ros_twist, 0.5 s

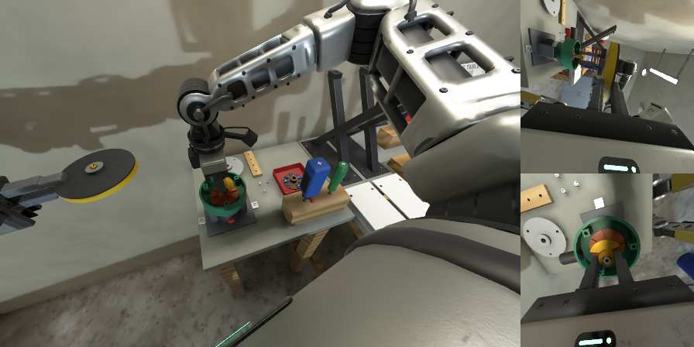R 402 -89 158, 0 1 -100, -98 21 0, 27. L 452 170 260, -8 -100 0, 0 0 100, 13. Base. Head -30 48. Camera 109 -39 501, 58 -33 -74, -50 -87 0

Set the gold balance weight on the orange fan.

right_twist: {linear: {x: 0.000, y: 0.000, z: -0.032}, angular: {x: -0.02, y: 0.01, z: 0.02}}
right_gripper: {position: 0.000}
left_twist: {linear: {x: 0.000, y: 0.000, z: 0.000}, angular: {x: 0.00, y: 0.00, z: 0.00}}
left_gripper: {position: 0.000}
cmd_vel: {linear: {x: 0.000, y: 0.000}, angular: {z: 0.000}}
head: {pan: 0.00, tilt: 0.00}
